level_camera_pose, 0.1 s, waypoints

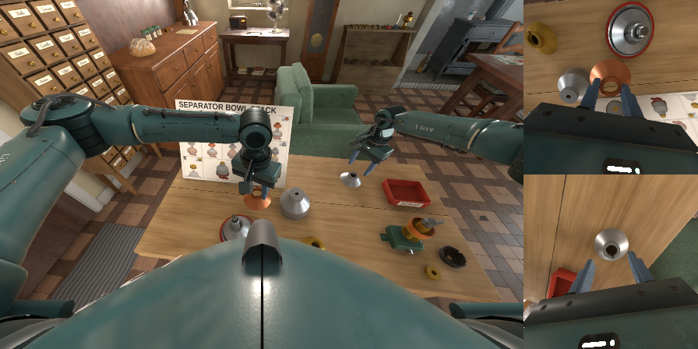R 369 488 447, 0 100 0, -53 0 85, 59. L -13 407 278, 0 100 0, -90 0 43, 37. Base. Head 0 50. Camera 570, 0 77 64, 100 0 0
R592622362500600500447500585059 L497602320500600500410500543037 B500500500 E500500

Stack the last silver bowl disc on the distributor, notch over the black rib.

L494596313500600500429500570028 E503499
